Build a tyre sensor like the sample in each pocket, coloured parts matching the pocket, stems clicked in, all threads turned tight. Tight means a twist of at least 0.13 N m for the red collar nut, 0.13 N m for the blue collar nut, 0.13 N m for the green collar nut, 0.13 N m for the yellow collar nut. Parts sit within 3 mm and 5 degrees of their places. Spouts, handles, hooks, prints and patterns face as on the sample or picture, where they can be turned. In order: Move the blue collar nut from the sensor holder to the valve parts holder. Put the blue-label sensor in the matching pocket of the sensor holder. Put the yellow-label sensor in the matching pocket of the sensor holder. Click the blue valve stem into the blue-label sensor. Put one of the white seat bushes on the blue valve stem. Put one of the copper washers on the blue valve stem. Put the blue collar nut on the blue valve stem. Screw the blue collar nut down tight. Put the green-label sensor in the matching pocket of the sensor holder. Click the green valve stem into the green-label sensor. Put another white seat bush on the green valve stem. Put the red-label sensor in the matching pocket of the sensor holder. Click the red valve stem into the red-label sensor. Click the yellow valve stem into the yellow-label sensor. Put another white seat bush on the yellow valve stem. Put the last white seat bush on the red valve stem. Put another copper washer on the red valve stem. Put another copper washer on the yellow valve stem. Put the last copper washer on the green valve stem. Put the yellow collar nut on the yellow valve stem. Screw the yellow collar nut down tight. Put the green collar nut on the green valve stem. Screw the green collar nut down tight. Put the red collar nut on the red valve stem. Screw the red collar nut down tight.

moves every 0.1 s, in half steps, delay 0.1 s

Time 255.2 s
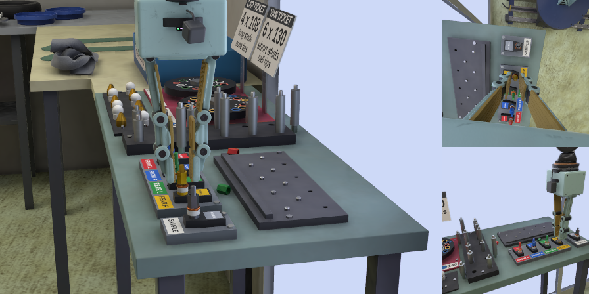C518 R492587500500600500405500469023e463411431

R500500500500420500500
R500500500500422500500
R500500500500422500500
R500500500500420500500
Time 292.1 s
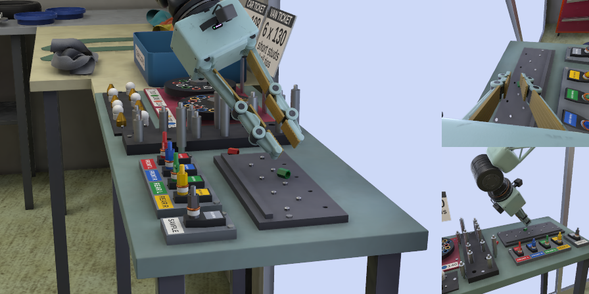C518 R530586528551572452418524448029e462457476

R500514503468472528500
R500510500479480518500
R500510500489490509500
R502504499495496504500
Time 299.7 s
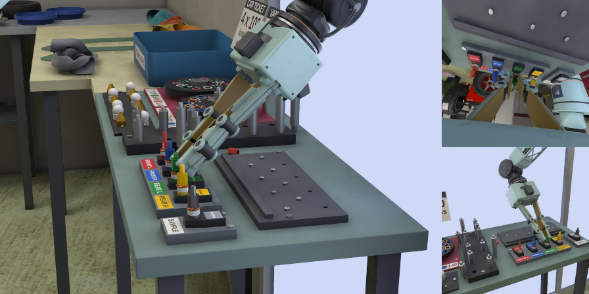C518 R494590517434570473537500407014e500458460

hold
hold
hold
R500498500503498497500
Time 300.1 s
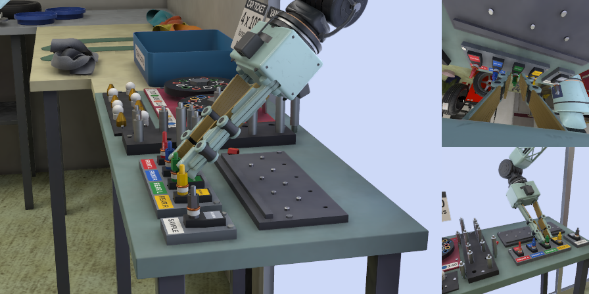C518 R494590517434570473537500407027e500458460

R500492500506496495500
R496482498514492485500
R495476497523486475496
R489476496531478465500
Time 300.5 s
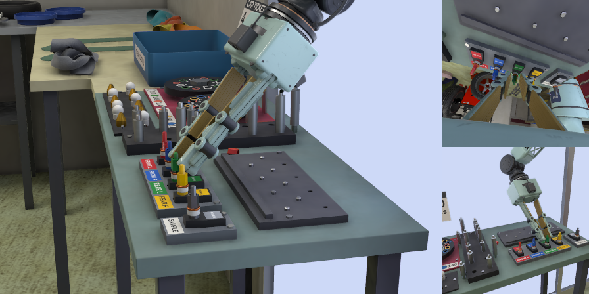C518 R494588516441577476542504409027e497453458

R489484496533470458500
R486488493533466453500
R486494493534464447500
R485500495531466450500
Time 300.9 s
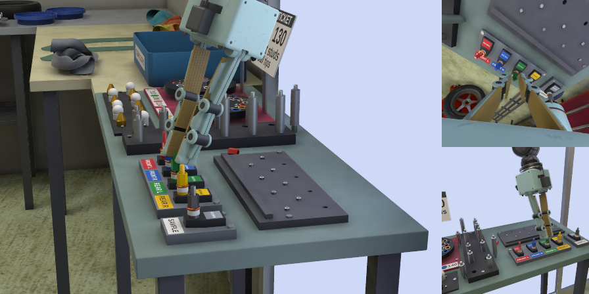C518 R491585515470595488563510423023e479430447

R489506496521472458500
R493510498514480470500
R494508500506488482500
R497504500502496490500
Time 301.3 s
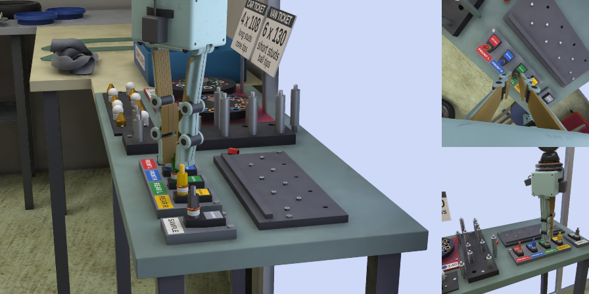C518 R489586514499600500578501438023e461416438

R498504501500498497500
R500500500500500500487
hold
hold
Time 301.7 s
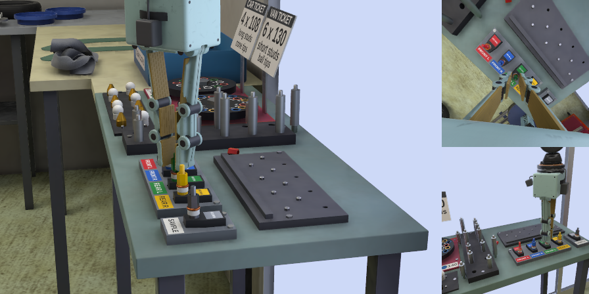C518 R489587514500600500579500438021e461416438

hold
hold
hold
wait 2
R500502500500534500500
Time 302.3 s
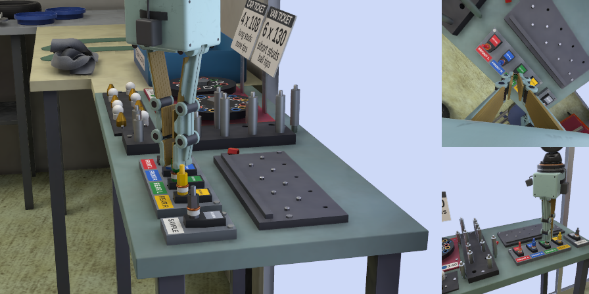C518 R489587514500600500579500438013e461416438

R500502500500566500500
R500502500500576500500
R500502500500578500500
R500502500500580500500
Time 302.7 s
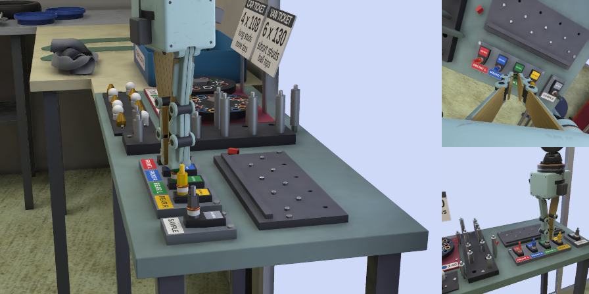C518 R489587514500600500534500406013e461416438

R500502500498578501500
R500502500498578501500
R502502499500578500500
R500502500500578500500
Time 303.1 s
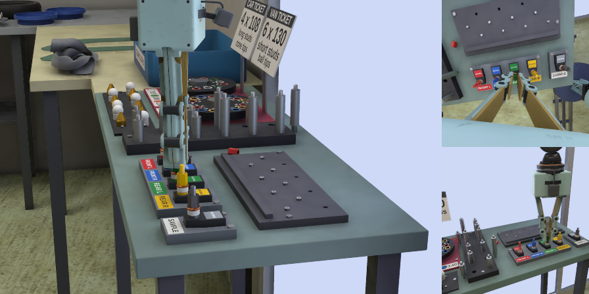C518 R489587515500600500482500402013e461416438

R500502500500578500500
R500502500500578500500
R500502500500576500500
R500502500500576500500
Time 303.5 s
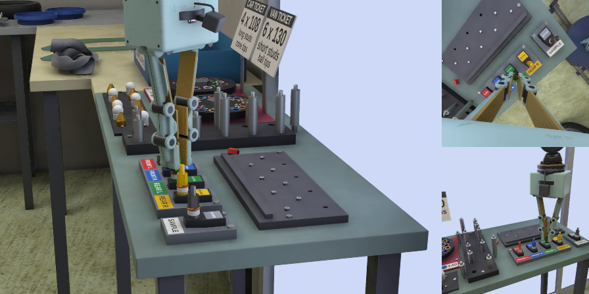C518 R489587514501600500424501435013e460416438

R500502500500578500500
R500502500501578502500
R500502500501578502500
R500502500500578500500
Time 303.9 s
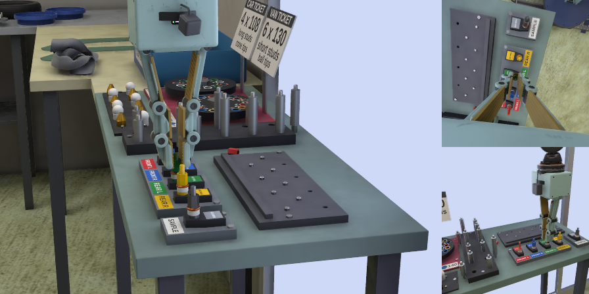C518 R489587514500600500401500490013e461416438

R500502500500578500500
R500502500500578500500
R500502500501578502500
R500502500500576500500
